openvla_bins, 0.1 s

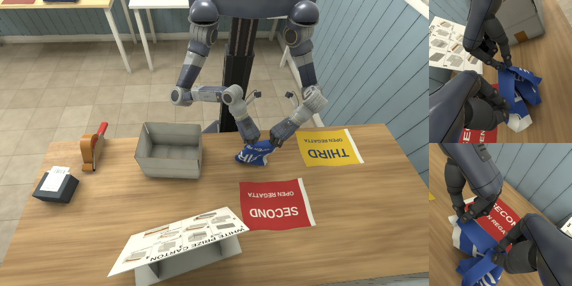R 173 -10 932, 18 53 83, 46 70 -54, 0, tips 15 39 125, 16 53 126, 7 45 63, -10 43 56, -22 41 51. L 270 -12 939, -3 54 84, 88 -38 28, 0, tips 14 -40 125, 22 -50 126, 4 -51 126, -13 -47 121, -27 -49 109. Base. Camera 1745, 3 -54 -84

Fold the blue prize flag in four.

128 128 128 128 128 128 0 128 128 128 128 128 128 128 128 128 128 128 128 128 128 128 128 128 128 128 128 128 0 128 128 128 128 128 128 128 128 128 128 128 128 128 128 128 128 128 128
